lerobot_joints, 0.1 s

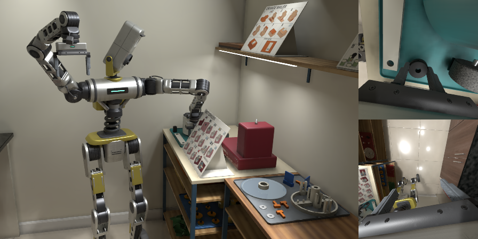R joints -22 147 46 70 -42 112 -156, 402 -280 565, 0 0 -100, 0 -100 0, 110. L joints 96 49 125 111 102 53 1, 24 544 38, 0 0 -100, 29 96 0, 44. Torso joints 465. Base. Camera 1760 -534 749, -84 47 -27, 48 88 2
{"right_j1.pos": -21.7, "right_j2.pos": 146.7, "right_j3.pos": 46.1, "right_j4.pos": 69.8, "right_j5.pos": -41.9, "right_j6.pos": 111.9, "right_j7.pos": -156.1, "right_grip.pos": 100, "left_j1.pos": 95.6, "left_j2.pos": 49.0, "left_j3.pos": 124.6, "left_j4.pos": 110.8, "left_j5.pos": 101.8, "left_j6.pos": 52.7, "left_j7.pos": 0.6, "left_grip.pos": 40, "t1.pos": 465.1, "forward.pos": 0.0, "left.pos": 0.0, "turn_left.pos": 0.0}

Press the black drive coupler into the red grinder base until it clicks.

{"right_j1.pos": -21.7, "right_j2.pos": 146.7, "right_j3.pos": 46.1, "right_j4.pos": 69.8, "right_j5.pos": -41.9, "right_j6.pos": 111.9, "right_j7.pos": -156.1, "right_grip.pos": 100, "left_j1.pos": 98.1, "left_j2.pos": 44.7, "left_j3.pos": 116.3, "left_j4.pos": 109.5, "left_j5.pos": 95.5, "left_j6.pos": 58.1, "left_j7.pos": 1.8, "left_grip.pos": 31, "t1.pos": 465.1, "forward.pos": 0.1, "left.pos": 0.0, "turn_left.pos": 0.0}
